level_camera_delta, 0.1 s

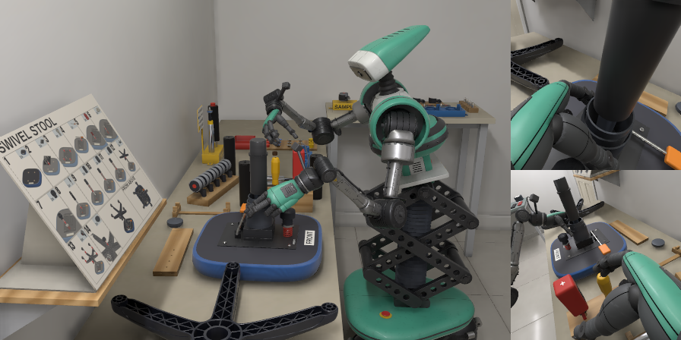R 100 528 1912, 54 64 -55, -72 0 -70, 86, tips 15 -4 125, 24 97 126, 6 97 126, -9 40 66, -21 39 59. L 9 621 1481, -50 72 48, 72 3 70, 94, tips 15 8 124, 23 -101 126, 7 -101 126, -10 -40 66, -21 -39 60. Base. Camera 777, -1 32 95, 100 2 0

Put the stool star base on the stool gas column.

R500500500500500500501t500500500i500500500m500500500r500500500l500500500 L512478487500500500501t500500500i500500501m500500500r500500499l500500500 B500500500
